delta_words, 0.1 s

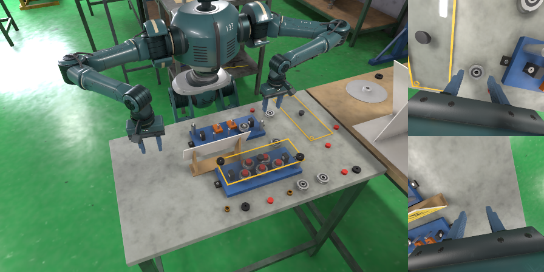R -198 663 589, 1 100 -1, -99 1 -17, 45. L 264 748 885, 0 100 1, -94 1 -33, 54. Base. Camera 1656, -2 72 69, 100 3 0

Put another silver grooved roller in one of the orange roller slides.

R right 0 L down 9 B500500500
